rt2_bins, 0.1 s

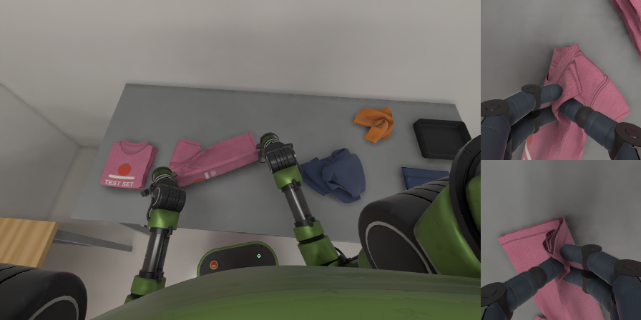R 499 -176 106, 31 6 -95, -95 7 -30, 0, tips 0 -6 141, 12 8 144, -12 7 144. L 436 189 105, 31 6 -95, 88 35 31, 0, tips 0 6 142, 12 -7 144, -12 -7 144. Base. Camera 93 -11 902, 44 -8 -90, -18 -98 0

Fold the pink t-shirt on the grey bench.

0 122 127 123 128 126 128 255 128 128 128 128 128 128 128 128 128 122 127 122 126 125 128 254 128 128 128 128 128 128 128 128 128 128 128 128
